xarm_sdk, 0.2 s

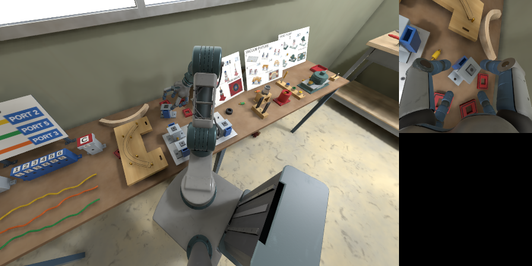R 496 -333 960, 47 38 -80, 63 -78 0, 92, tips 0 -55 158, 55 0 158, 0 55 157, -55 0 158. Base. Head -55 55. Camera -19 104 1546, 33 -47 -82, -82 -57 0
arm.set_servo_cartesian([495.7, -332.6, 960.3, -179.8, -37.2, 38.9])
arm.set_gripper_position(485)
arm.move_thumb(0.0, -55.1, 157.5)
arm.move_index(55.3, 0.0, 157.6)
arm.move_middle(0.0, 55.4, 157.3)
arm.move_ring(-55.4, 0.0, 157.7)
base.move(0.0, 0.0, 0.0)
head.move(-55.0, 55.2)

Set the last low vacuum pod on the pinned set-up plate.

arm.set_servo_cartesian([503.0, -328.6, 949.2, -180.1, -37.9, 35.8])
arm.set_gripper_position(488)
arm.move_index(55.6, 0.0, 157.6)
arm.move_middle(0.0, 55.7, 157.3)
arm.move_ring(-56.0, 0.0, 157.7)
